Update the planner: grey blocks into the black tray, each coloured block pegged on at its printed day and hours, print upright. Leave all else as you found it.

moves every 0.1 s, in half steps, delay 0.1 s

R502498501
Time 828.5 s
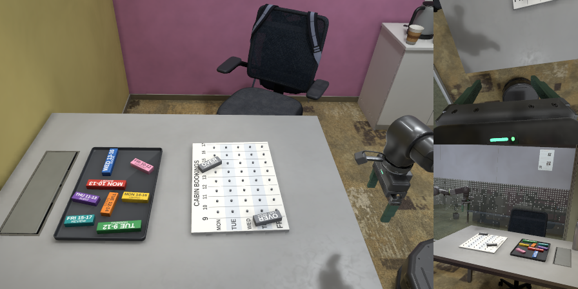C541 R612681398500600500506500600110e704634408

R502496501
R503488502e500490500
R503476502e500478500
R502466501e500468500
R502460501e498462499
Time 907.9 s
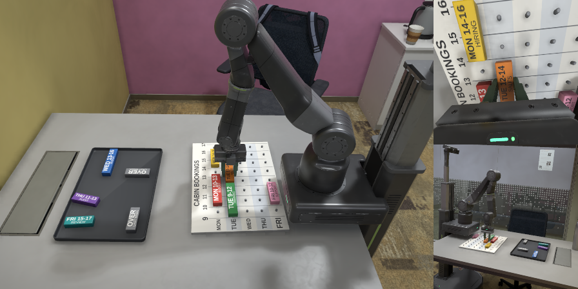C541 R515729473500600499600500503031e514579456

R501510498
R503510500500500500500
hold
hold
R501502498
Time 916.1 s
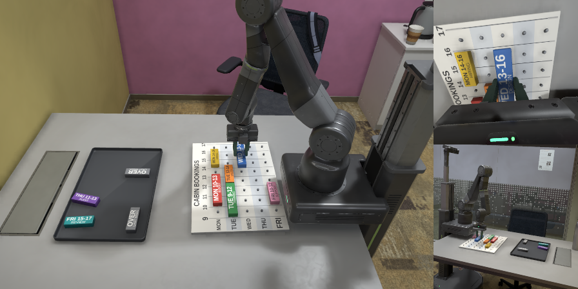C541 R527722491500600500600500503031e527573473

R501518498500498500500
R501506498
hold
hold
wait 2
R500502500
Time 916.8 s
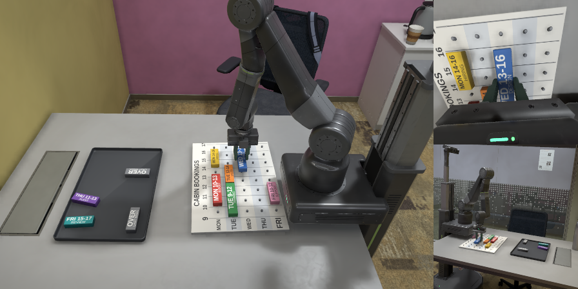C541 R527725491500600500600500503031e525575474

R499506502
R499508502
R500508500
R501510498
R501510498
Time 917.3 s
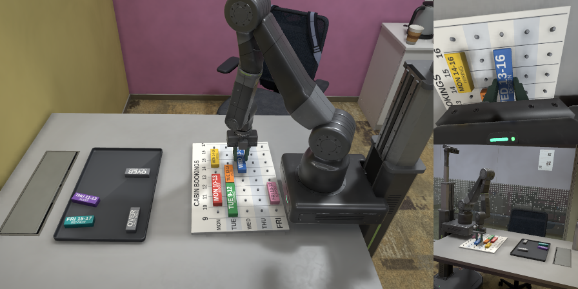C541 R527727491500600500600500503031e523577475

R501510498
R501510498
R500510500
R501510498500500500500
R501512498
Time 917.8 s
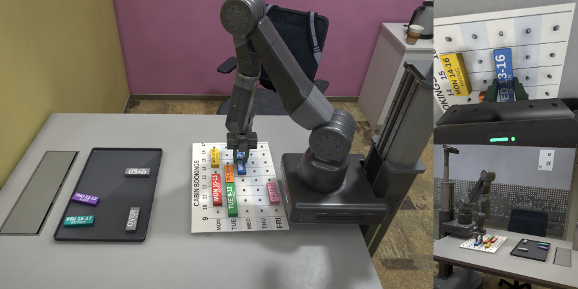C541 R527730491500600500600500503031e520580476

hold
hold
R500502500
R500500500500500500511
hold
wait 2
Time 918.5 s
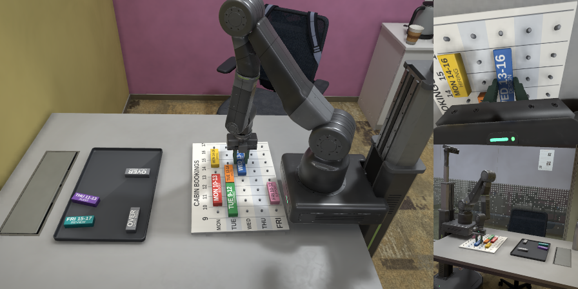C541 R527730491500600500600500503040e520581477

R501498498
R501484498
R501468498
R498448496
R485434494500496500500
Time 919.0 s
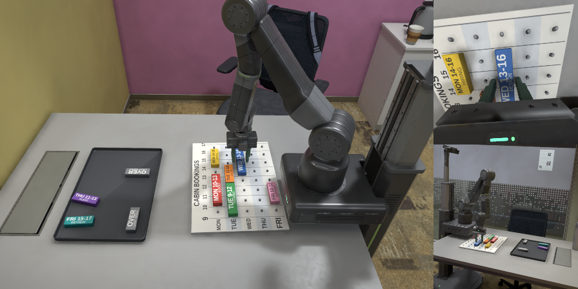C541 R527726491500600500600500503042e526574473

R450446480500486500500
R414470468500476500506
R394490461500470500500
R387498458500468500500
R384500458500468500500
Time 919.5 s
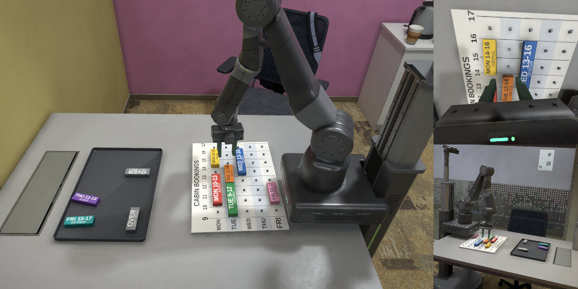C541 R507716484500600500598500522048e526571460

R384498458499468502500
R384498458499468502500
R384498458499468502500
R384500458499466502500
R386500459499466502500
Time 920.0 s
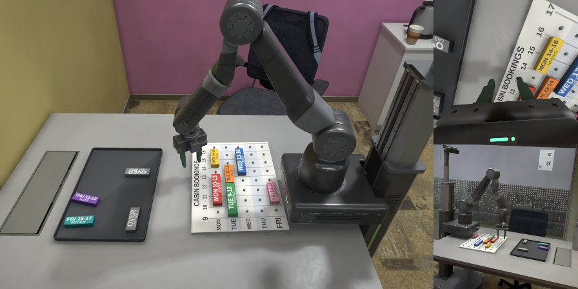C541 R474716473500600500586500551048e514578451

R387498458500468500500
R385498457500468500500
R384498458499468502500
R386500459499468502500
R386500459500468503500
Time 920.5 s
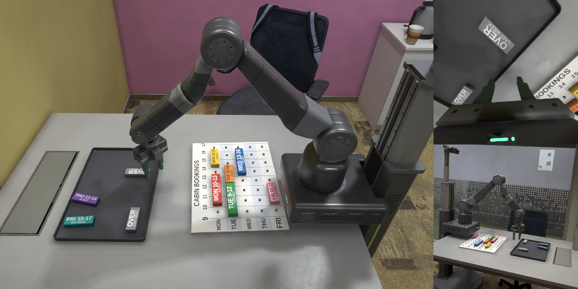C541 R441716461501600500566500575048e502592443

R384498458500468503500
R384498458499468502500
R386498459499468502500
R393498463499470502500
R401498466499474502500
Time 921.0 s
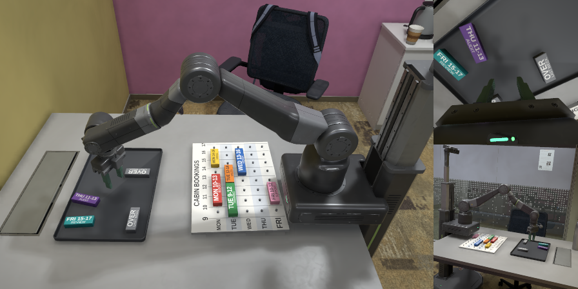C541 R409716449501600500539500592048e489616437

R420506473500478503500
R441516479500484503500
R467516488500492503500
R490512497
R500502500499500502500
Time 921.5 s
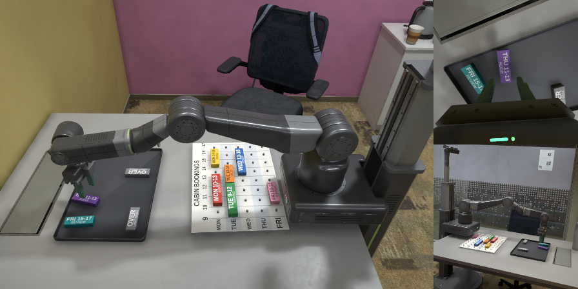C541 R393720444500600500525500597048e482638434

R502500501
hold
hold
hold
hold
hold
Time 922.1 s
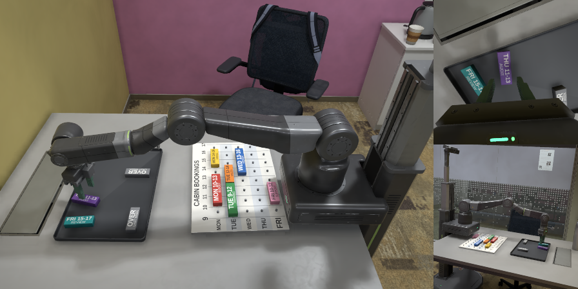C541 R392720444500600500525500597048e482639435

R504498501
hold
hold
R502508501
R502522501
R502536501
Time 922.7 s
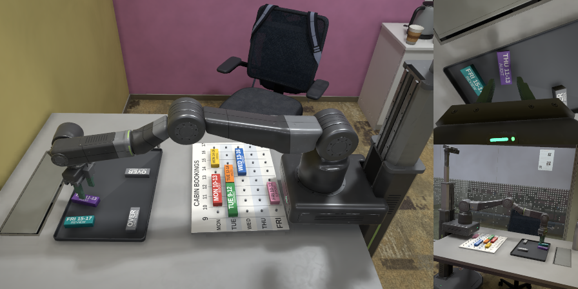C541 R393721444500600500525500597048e482640435

R500542500
R501538498
R503530500
R503518500
R503510500500498500473
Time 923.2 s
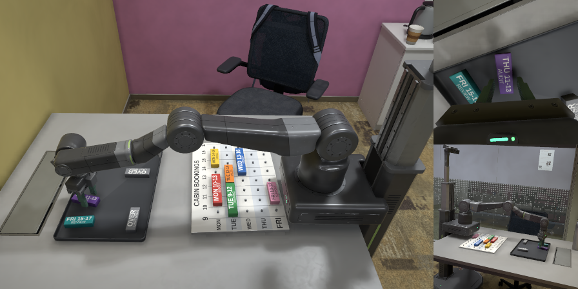C541 R392732444500600500525500597048e481647434

R502502501
R502500501
hold
hold
hold
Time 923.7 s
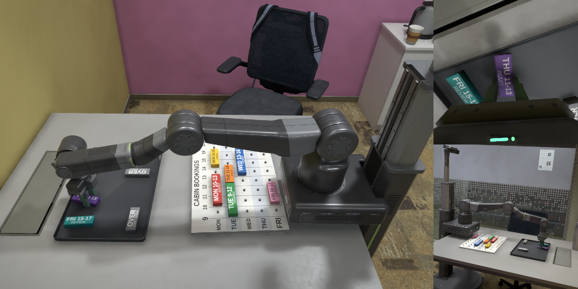C541 R392733444500600500524500597031e481648435

hold
R504486501
R504470501
R504446501
R512432501500498500500
R535428504500488500500
R564440511500478500500
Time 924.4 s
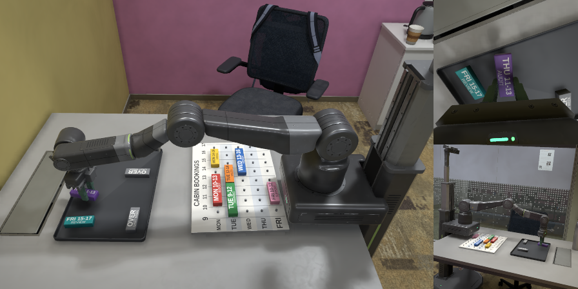C541 R394721444500600500522500597031e484631435

R594462515500468500500
R611486515500462500500
R620498517501458498500
R621500518501456498500
R624500518500456497500
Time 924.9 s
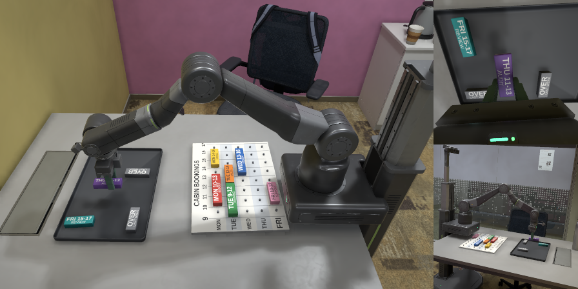C541 R421714448499600500488500599031e498599437

R624498518500458497500
R621498518500458500500
R621500518500458500500
R621500518501458498500
R621498518501458498500
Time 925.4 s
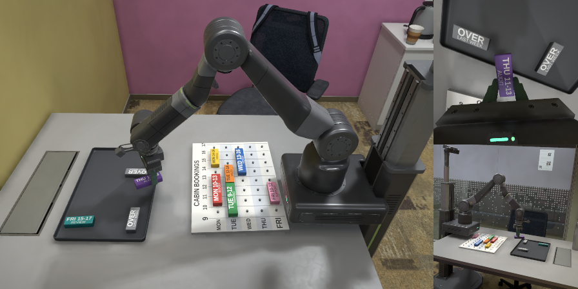C541 R455714453499600500449500586031e512581440

R621498518501458498500
R621500518498456499500
R620500517498456499500
R620498517500458500500
R620498517501458498500
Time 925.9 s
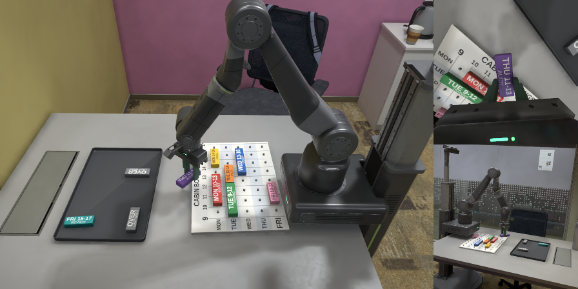C541 R488714458500600499419500558031e524570443

R620500517501458498500
R620500517500458500500
R621498518500456500500
R618498519500458500500
R612502517500460500500
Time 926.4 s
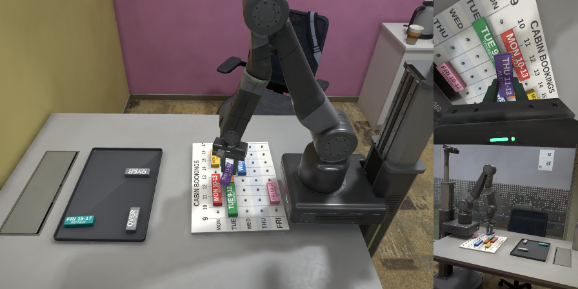C541 R521714463500600500402500521031e532565447

R595516513501466498500
R574530511501474498500
R544540505500484500500
R517540500500494500500
R504528501
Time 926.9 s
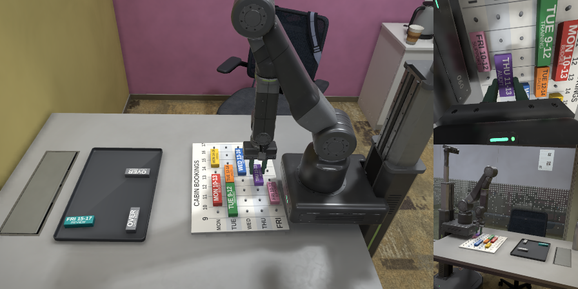C541 R541721466500600500400500496031e518575452

R500514500
R501506498500500500500
hold
hold
R502498501
